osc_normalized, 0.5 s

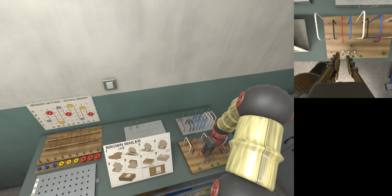R 383 -326 1020, 0 1 -100, 0 -100 -1, 22. Base. Camera 56 165 1898, 72 -19 -67, -25 -97 0

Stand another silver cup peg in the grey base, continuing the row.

[-0.012, -0.003, -0.041, 0.000, 0.000, 0.000, 0.67, 0.000, 0.000, 0.000]
